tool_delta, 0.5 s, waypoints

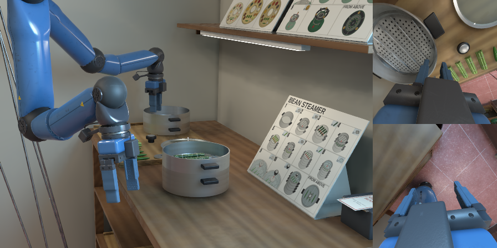R -138 408 1081, 13 98 -12, -32 -7 -95, 94. L -127 429 2131, 0 100 0, -45 0 -89, 31. Base. Camera 559, 0 23 97, 100 -1 0

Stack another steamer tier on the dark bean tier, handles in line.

R500500500 L499500544 B500500500
